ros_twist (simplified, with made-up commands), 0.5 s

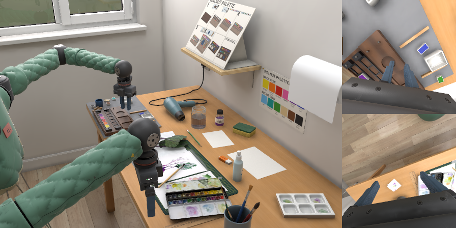R 608 -608 190, 0 0 -100, 0 100 0, 110. L 662 321 67, -1 0 -100, 76 -65 -1, 27. Base. Camera 483 -1450 857, 21 88 -43, 97 -24 -2

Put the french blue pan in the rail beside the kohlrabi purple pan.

right_twist: {linear: {x: 0.000, y: 0.000, z: 0.000}, angular: {x: 0.00, y: 0.00, z: 0.00}}
right_gripper: {position: 0.110}
left_twist: {linear: {x: 0.115, y: -0.003, z: -0.001}, angular: {x: 0.00, y: 0.00, z: -0.69}}
left_gripper: {position: 0.027}
cmd_vel: {linear: {x: 0.000, y: 0.000}, angular: {z: 0.000}}
